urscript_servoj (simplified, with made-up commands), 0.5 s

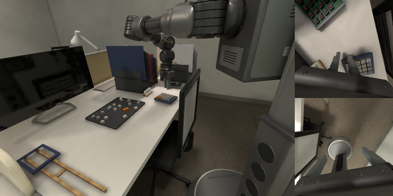R joints 124 25 -103 141 -67 21 -153, 351 -163 1034, 0 0 -100, 0 -100 0, 110. L joints 90 41 -112 104 -68 -6 -99, 489 305 808, 1 0 -100, -95 -32 -1, 24. Torso joints 711. Camera -436 486 1184, 90 -4 -43, -7 -100 -6
right: servoj([2.1629, 0.4394, -1.7976, 2.4660, -1.1679, 0.3594, -2.6735])
right: rq_move(0)
left: servoj([1.5630, 0.7211, -1.9591, 1.8216, -1.1871, -0.1127, -1.7297])
left: rq_move(199)
set_torso([0.711])

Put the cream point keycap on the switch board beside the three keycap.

right: servoj([2.1638, 0.4383, -1.7973, 2.4668, -1.1681, 0.3588, -2.6718])
left: servoj([1.5335, 1.1255, -1.9524, 2.0801, -1.2102, -0.2173, -1.2732])
